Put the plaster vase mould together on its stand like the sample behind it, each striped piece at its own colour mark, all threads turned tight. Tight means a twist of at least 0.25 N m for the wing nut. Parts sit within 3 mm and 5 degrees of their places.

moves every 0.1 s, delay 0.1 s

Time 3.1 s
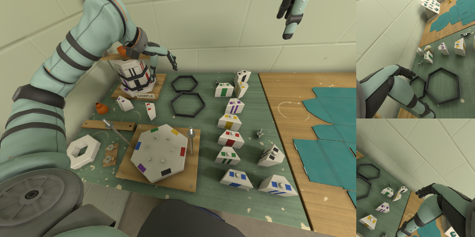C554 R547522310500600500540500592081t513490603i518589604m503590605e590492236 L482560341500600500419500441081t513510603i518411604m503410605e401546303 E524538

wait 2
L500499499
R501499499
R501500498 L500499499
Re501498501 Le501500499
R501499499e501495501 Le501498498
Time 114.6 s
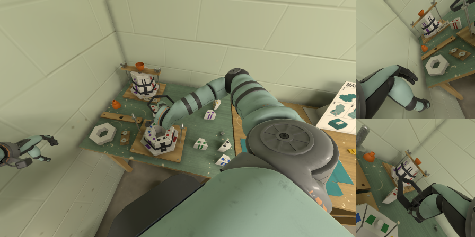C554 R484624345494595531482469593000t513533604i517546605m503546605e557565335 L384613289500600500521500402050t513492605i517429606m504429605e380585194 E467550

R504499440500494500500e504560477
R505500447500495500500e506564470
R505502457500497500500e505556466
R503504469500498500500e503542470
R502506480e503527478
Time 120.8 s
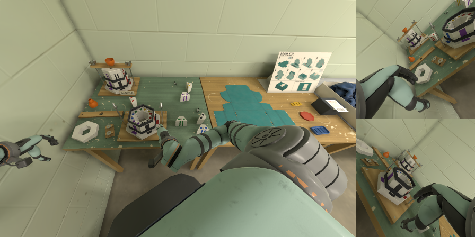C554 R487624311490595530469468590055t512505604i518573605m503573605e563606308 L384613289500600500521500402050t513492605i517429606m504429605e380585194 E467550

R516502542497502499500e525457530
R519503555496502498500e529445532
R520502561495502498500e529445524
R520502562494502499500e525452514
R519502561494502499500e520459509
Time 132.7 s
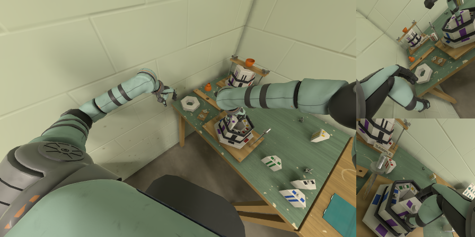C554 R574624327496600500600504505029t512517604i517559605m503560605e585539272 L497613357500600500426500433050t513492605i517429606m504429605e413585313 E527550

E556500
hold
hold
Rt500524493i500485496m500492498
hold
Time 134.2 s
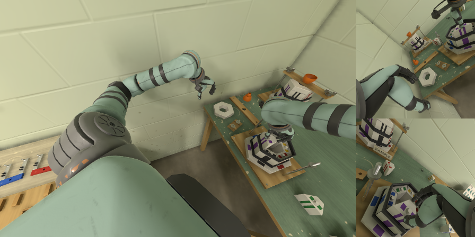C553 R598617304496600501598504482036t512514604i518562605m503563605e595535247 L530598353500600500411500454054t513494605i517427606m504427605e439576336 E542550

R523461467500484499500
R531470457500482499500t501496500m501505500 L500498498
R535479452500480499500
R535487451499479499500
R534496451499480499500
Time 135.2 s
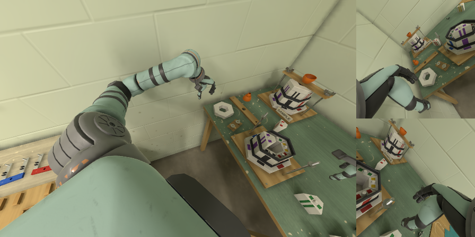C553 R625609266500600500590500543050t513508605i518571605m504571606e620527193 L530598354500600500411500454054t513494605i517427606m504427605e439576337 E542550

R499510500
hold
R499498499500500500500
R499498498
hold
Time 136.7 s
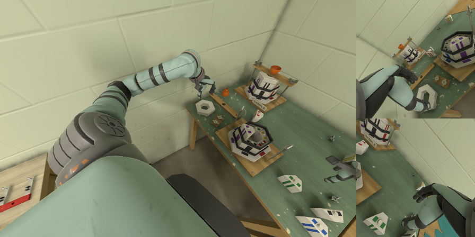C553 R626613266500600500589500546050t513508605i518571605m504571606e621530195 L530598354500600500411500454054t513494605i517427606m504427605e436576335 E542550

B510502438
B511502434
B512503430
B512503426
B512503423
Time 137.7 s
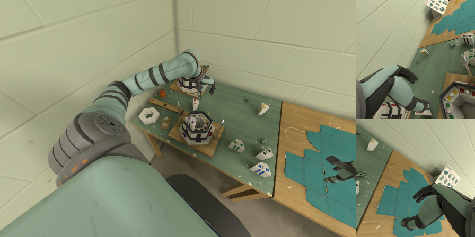C553 R626613266500600500589500546050t513508605i518571605m504571606e622530196 L530598354500600500411500454054t513494605i517427606m504427605e435575334 E542550

B514503418
B513503419
B512503421
B512503424
B512502427
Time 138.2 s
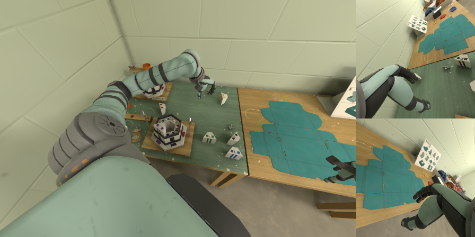C553 R625613266500600500589500546050t513508605i518571605m504571606e621530195 L530598354500600500411500454054t513494605i517427606m504427605e435575334 E542550

L500498499 B512502429
B511503433
B510503438
B509502442
B509502447
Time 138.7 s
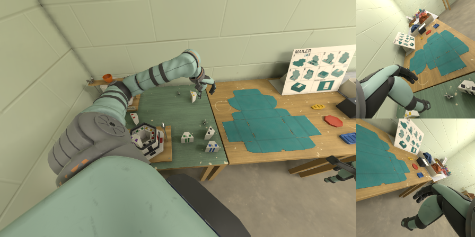C553 R625613266500600500589500546050t513508605i518571605m504571606e621530195 L530598354500600500411500454054t513494605i517427606m504427605e436575335 E542550

B508502452
B507501458
B506501464
B505501470
B503501477
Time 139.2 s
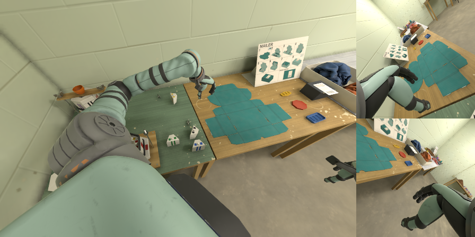C553 R625613266500600500589500546050t513508605i518571605m504571606e621530194 L530598354500600500411500454054t513494605i517427606m504427605e437575336 E542550

B502501484
B502501490
hold
hold
hold
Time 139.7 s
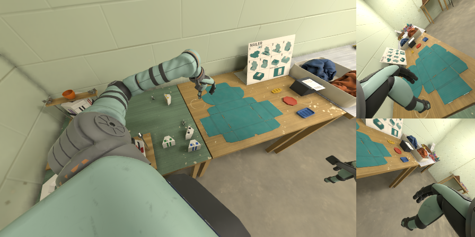C553 R625613266500600500589500546050t513508605i518571605m504571606e621530193 L530598354500600500411500454054t513494605i517427606m504427605e439575337 E542550

hold
L497503505500501500500
L493509514500502500500
L480516524
L466520533
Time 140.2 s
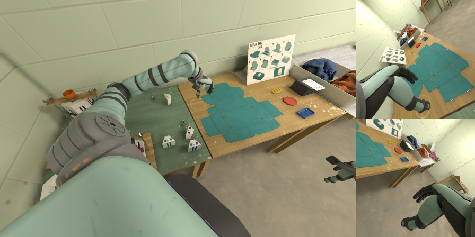C553 R625613266500600500589500546050t513508605i518571605m504571606e621530193 L528601358500600500410500456054t513494605i517427606m504427605e438576336 E542550

L458522537e475507487
L457523537501501500500e480508487
L458523537e485506489
L458522538e491505492
L459523538e496507495
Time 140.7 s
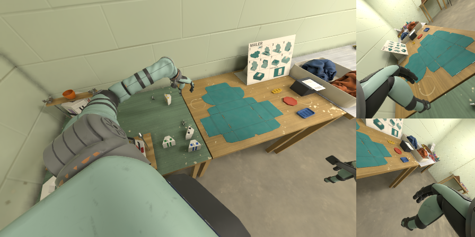C553 R626613266500600500589500546050t513508605i518571605m504571606e621530193 L506614380501600500410501457054t513494605i517427606m504427605e426580330 E542550

L459523538e501507498
L459523537e507507501
L461522536
L466521531
L473519524500501501500
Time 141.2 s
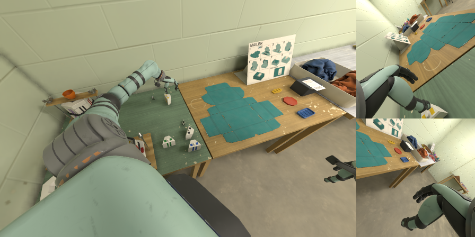C553 R626613266500600500589500546050t513508605i518571605m504571606e621530193 L483628401501600500410501456054t513494605i517427606m504427605e427583328 E542550

L482516516
L492513508
L497506503
hold
hold
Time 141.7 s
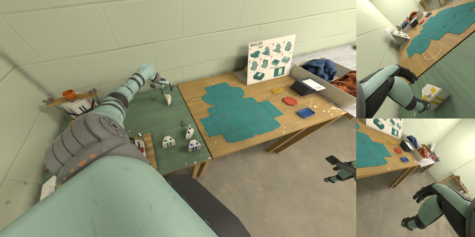C553 R625613266500600500589500546050t513508605i518571605m504571606e621530193 L476635408500600500410500457054t513494605i517427606m504427605e434584331 E542550

hold
hold
L501498498
L502498498
hold
hold
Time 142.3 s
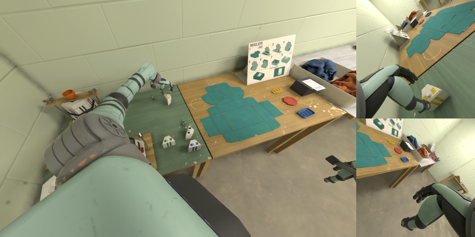C553 R625613266500600500589500546050t513508605i518571605m504571606e621530193 L477635408500600500410500457054t513494605i517427606m504427605e434584331 E542550

L500497499
hold
L500502499
L501510498
L501514498
L500513499
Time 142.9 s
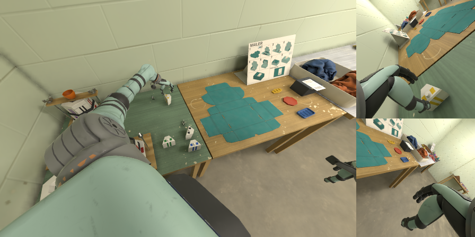C553 R626613266500600500589500546050t513508605i518571605m504571606e621530193 L477638408500600500410500457054t513494605i517427606m504427605e435585331 E542550

L500508499
L500502498
hold
hold
hold
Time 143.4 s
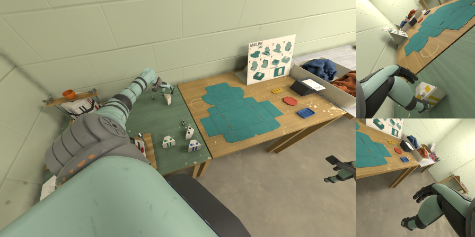C553 R625613266500600500589500546050t513508605i518571605m504571606e621530193 L477642408500600500410500457054t513494605i517427606m504427605e437587331 E542550

hold
L500504499t500497500i500502500m500503500
L500511499t500495500i500504500m500505500
L500512499t500495500m500505500
L500509499t500495500i500504500m500505500
Lt500496500i500504500m500505500
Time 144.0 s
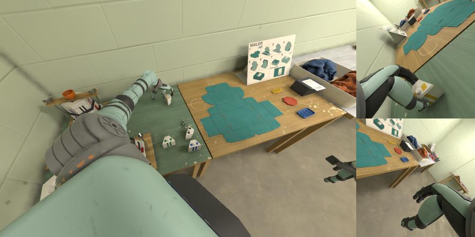C553 R625613266500600500589500546050t513508605i518571605m504571606e621530193 L477647408500600500410500457047t513490605i517431606m504431605e439588331 E542550

Lt500496500i500505500m500505500
L499498498t500496500i500505500m500505500
Lt500496500i500506500m500505500
L500498499t500496500i501506500m500505500
Lt500499500i501506500m500499500
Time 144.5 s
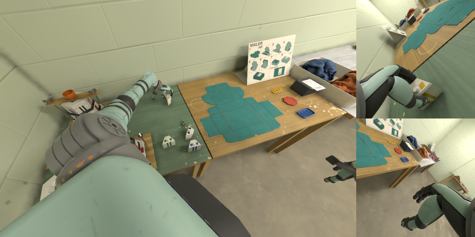C553 R625613266500600500589500546050t513508605i518571605m504571606e621530193 L477648408500600500410500457034t513485605i517438606m504438605e440588331 E542550

Lt500495499i500503499m500501499
Lt501485497i499508498m500505499
Lt502476494i499514496m500508498
L499496497t502476493i499515496m500508498
L496488492501503500500t502475492i500517495m500510497
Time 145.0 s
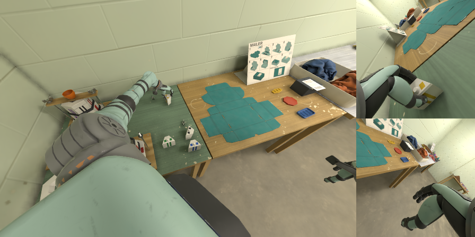C553 R625613266500600500589500546050t513508605i518571605m504571606e621530193 L477648408500600500410500457030t513483604i518440605m504439605e440588331 E542550

L492479484501506500500
L485475469500514500500t502476493
L479474456499523500500i499517495
L475475450499530500500
L475477450499533499500
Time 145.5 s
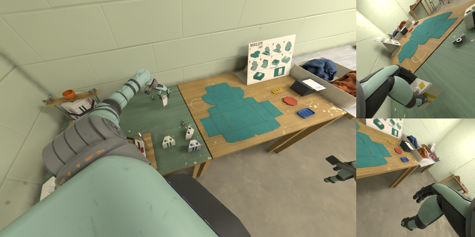C553 R625613266500600500589500546050t513508605i518571605m504571606e621530192 L472640398500600501404500472030t513482604i518440605m504440605e423587324 E542550

L476479452499535499500
L478480454499535500500
L479481456499535500500
L479481457499535500500
L479481457499535500500
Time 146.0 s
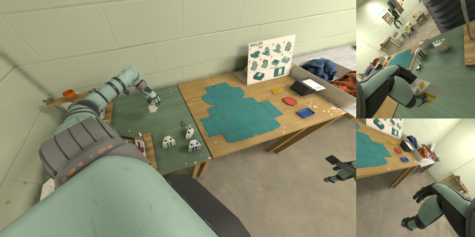C553 R626613266500600500589500546050t513508605i518571605m504571606e621530193 L458628370500600501409500541030t513482604i518440605m504440605e407580316 E542550

L478481457499535500500
L478481457499534500500
L479481456499534501500
L478480455499535501500
L477480454499535500500
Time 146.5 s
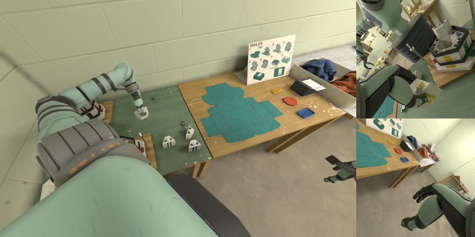C553 R626613266500600500589500546050t513508605i518571605m504571606e621530193 L446619347500600501452499588030t513482604i518440605m504440605e397567309 E542550

L476480452499534500500
L476479451499532501500e482472476
L478482455498526501500
L482486462498520501500
L487493472499513500500
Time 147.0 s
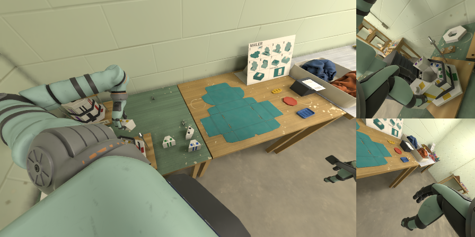C553 R626613266500600500589500546050t513508605i518571605m504571606e621530193 L433609322500600501510499599030t513482604i518440605m504440605e386554296 E542550

L491499482499507500500e495492487
L495501490e498491495
L498499495500501500500e499497497
hold
hold
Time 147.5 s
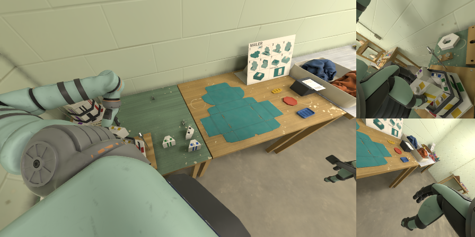C553 R626613266500600500589500546050t513508605i518571605m504571606e621530193 L428608313500600500523500597030t513482604i518440605m504440605e383550289 E542550

hold
hold
hold
L499499499
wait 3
L500508498501500500500
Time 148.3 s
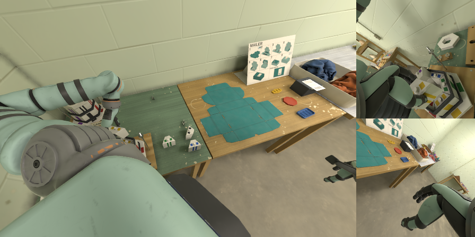C553 R626613266500600500589500546050t513508605i518571605m504571606e621530193 L428608313500600500523500597030t513482604i518440605m504440605e383551289 E542550

L499518497502500499500
L499521498
L499520498501501499500
L500515498
L500509499501500500500
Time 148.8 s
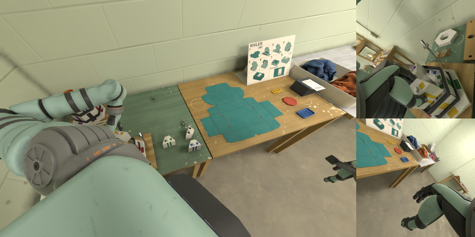C553 R626613266500600500589500546050t513508605i518571605m504571606e621530193 L428618313502600502524498597030t513482604i518440605m504440605e384559287 E542550

L500507499
L500507498
L500507499
L500506499
L500503499
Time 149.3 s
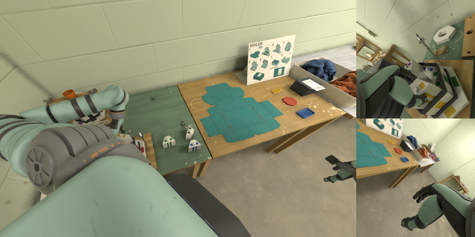C553 R626613266500600500589500546050t513508605i518571605m504571606e621530193 L428623313501600502524497597030t513482604i518440605m504440605e384564287 E542550

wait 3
L499500499t501487497i499508498m500505499
L499499499t500501500i500501500m500501500
Li500499500m500499500
L500497499t500501500i500498500m500498500
L500486499t500501500i500498500m500497500
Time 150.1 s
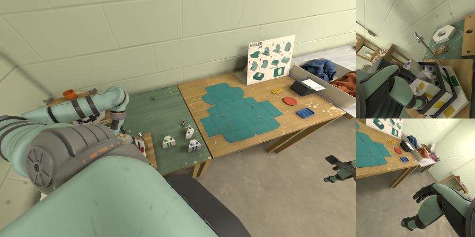C553 R626613266500600500589500546050t513508605i518571605m504571606e621530193 L428624313502600503524497597033t513485605i518439605m503439605e384564287 E542550

L502474501500499500500t500502500i500497500m500497500
L509467512500495500500t500507500i500492500m500492500
L518468526500492500500t500510500i500489500m500490500
L526485539499490501500t500507500i500492500
L532504547499488500500
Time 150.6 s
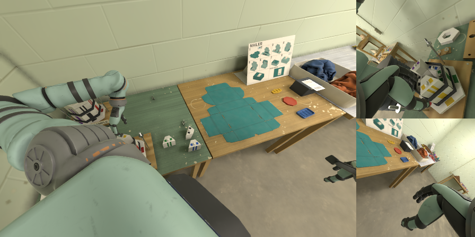C553 R626613266500600500589500546050t513508605i518571605m504571606e622530194 L434611322501600503516497599051t513493605i518429606m503429606e386553295 E542550

Re500500501 L538516544500486500500e529508546
Re500500501 L543521534500486500500e529519539
L548523513500486499500e525530527
L551523492501486499500e519536515
L550521476501487499500e515537507
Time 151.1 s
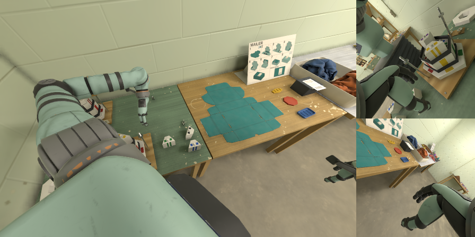C553 R626613266500600500589500546050t513508605i518571605m504571606e621530193 L457622337499600500489500599055t513494605i518427605m503427605e401559317 E542550

L547520467500488499500e512537501
L540518467500491499500e512534499
L532516472500493499500e512530498
L522516481
L512514488500498499500
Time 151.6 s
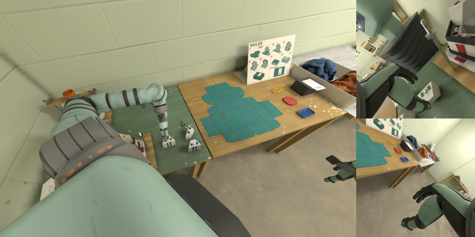C553 R626613266500600500589500546050t513508605i518571605m504571606e621530193 L478632323499600500472499596055t513494605i518427605m503427605e408576319 E542550

L505508494
hold
hold
hold
L500506499
L500514499
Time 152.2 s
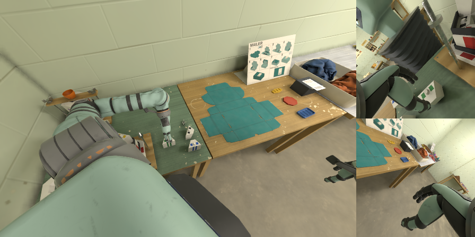C553 R626613266500600500589500546050t513508605i518571605m504571606e621530193 L480635321500600500471500596055t513494605i518427605m503427605e410581318 E542550

L499515500
L499512499
hold
L500500499
hold
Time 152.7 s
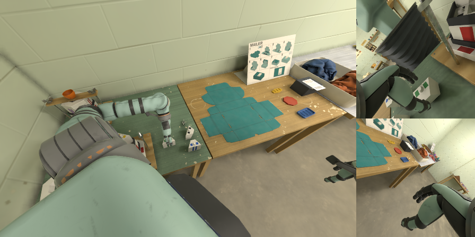C553 R626613266500600500589500546050t513508605i518571605m504571606e621530193 L480642321500600500471500596055t513494605i518427605m503427605e411586316 E542550

hold
L500505499t500497500i500502500m500503500
L500511499t500495500i500504500m500505500
L500512499t500495500i500504500m500505500
L500509499t500496500i500505500m500505500
L499504499t500496500i500505500m500505500
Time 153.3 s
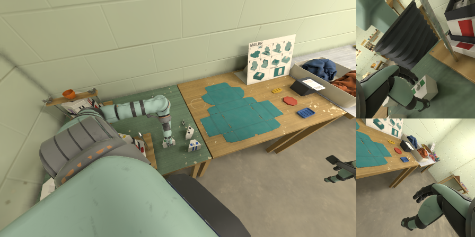C553 R626613266500600500589500546050t513508605i518571605m504571606e621530193 L480647321500600500471500596047t513491605i518430605m503431605e412588315 E542550

L500500499t500496500i500505500m500505500
L500499499t500496500i500505500m500505500
Lt500496500i500505500m500505500
Lt500496500i500506500m500506500
Lt500496500i500506500m500501500
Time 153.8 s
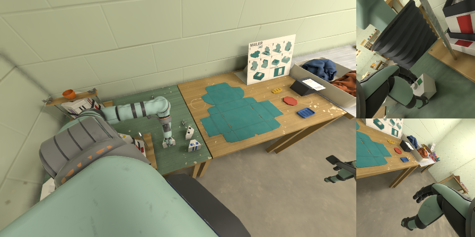C553 R626613266500600500589500546050t513508605i518571605m504571606e621530193 L480648321500600500471500596035t513485605i518438606m503438606e412589315 E542550

Lt500495499i500503499m500502499
Lt501486497i500508498m500504498
Lt502477494i499513496m500508497
L500497500t502476493i499515495m500508497
L499488503500496500500t502475493i499517495m500510497
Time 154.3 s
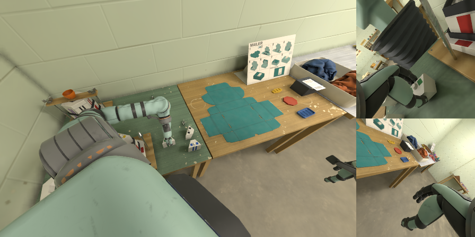C553 R626613266500600500589500546050t513508605i518571605m504571606e621530193 L480648321500600500471500596030t513483604i518440605m503440605e412589314 E542550

L499479506500491500500
L498475510500480500500e486487496
L497474514500470500500e481488489
L497476515500466499500
L497479514500464499500
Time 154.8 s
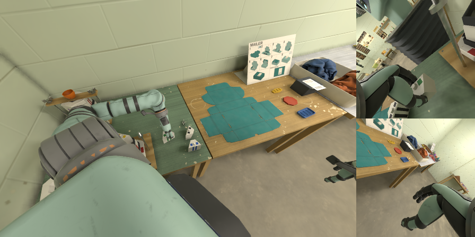C553 R625613266500600500589500546050t513508605i518571605m504571606e621530193 L479638326500600500444500583030t513483604i517441605m503441605e406583313 E542550

L497481513500464500500
L498481513500464500500
L498482513500464500500e486493483
L498482512501465500500e488494484
L498483511501465500500e489493486
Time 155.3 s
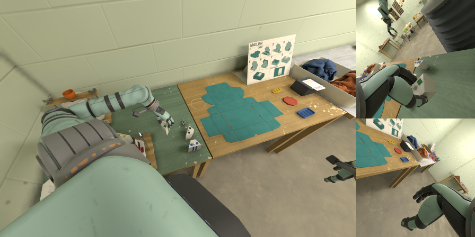C553 R626613266500600500589500546050t513508605i518571605m504571606e621530193 L479628334500600500404500527030t513483605i517441605m503441605e396577304 E542550

L498483511500464500500t501475493i500516496m501508498e491493489
L498483512500464500500e494497491
L498483512500464500500
L499483511500464499500
L498483511501463500500e503503503
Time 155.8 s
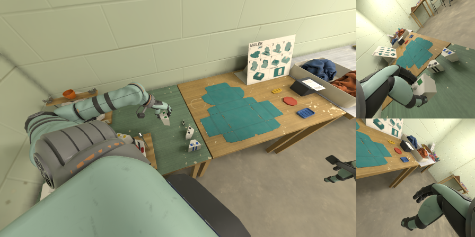C553 R626613266500600500589500546050t513508605i518571605m504571606e621530193 L478619342500600500408500460030t513483604i517441606m504440605e392574299 E542550

L498483512500463500500
L498482513500464500500
L498482513500464500500
L499482513500463500500e513487529
L498481513500464500500
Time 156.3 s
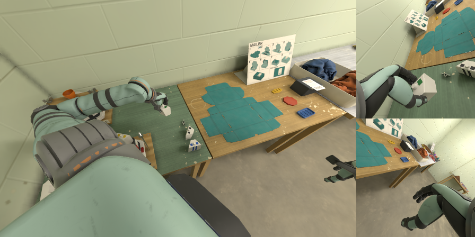C553 R626613266500600500589500546050t513508605i518571605m504571606e621530193 L477610349500600500456500410030t512483604i517441606m504440606e395572306 E542550

L498479514500465500500
L498479514501468500500
L498481513501473500500
L498484510500479500500
L497486507500485500500
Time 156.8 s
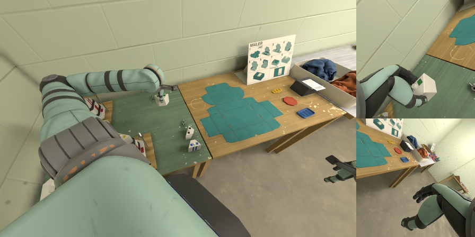C553 R626613266500600500589500546050t513508605i518571605m504571606e621530193 L476601357500600500516500401030t512483604i517441606m504440606e405555322 E542550

L498491504500492499500
hold
hold
hold
hold
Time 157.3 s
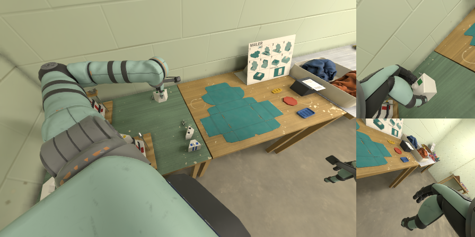C553 R626613266500600500589500546050t513508605i518571605m504571606e621530193 L475598359500600500530500405030t512483604i517441606m504440606e408550325 E542550

B498498507
B495495521
B493492536
L499497496501500500500 B490489548
B487486557
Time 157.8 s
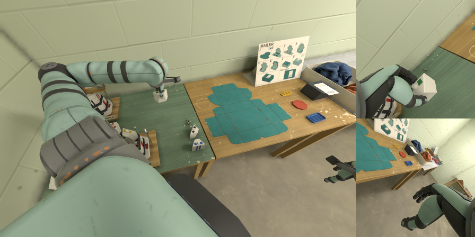C553 R625613265500600500589500546050t513508605i518571605m504571606e620530191 L475598359500600500530500405030t512483604i517441606m504440606e410550326 E542550

B486485565
B486484569
L500498499 B486483570
B486483568
B487485563
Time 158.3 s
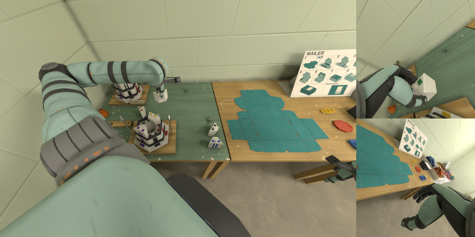C553 R626613266500600500589500546050t513508605i518571605m504571606e621530191 L475598359501600500530500405030t512483604i517441606m504440606e411550328 E542550

B488488554
B490490542
B494493529
B497497515
hold
